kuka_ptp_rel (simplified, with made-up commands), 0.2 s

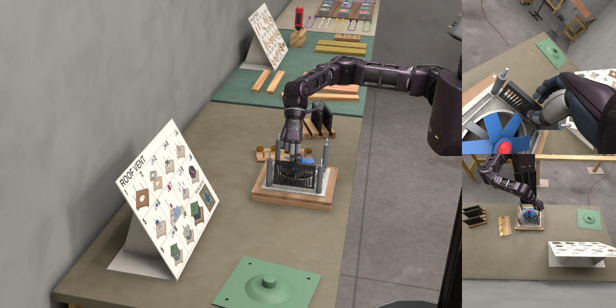R joints 92 26 -93 79 108 -60 -28, 542 1 147, -4 -8 -100, 22 97 -9, 22, tips 14 21 104, 20 56 105, 5 56 105, -8 34 56, -17 33 50. Torso joints 671. Base. Camera 798 1691 951, -3 -90 -43, -100 2 2

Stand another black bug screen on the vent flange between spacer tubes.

PTP_REL {A1 2.69, A2 7.16, A3 -1.80, A4 6.17, A5 -0.30, A6 1.39, A7 4.49}
GRIP(21.2)
SET_thumb({thumb_x -0.6, thumb_y 1.0, thumb_z 0.5})
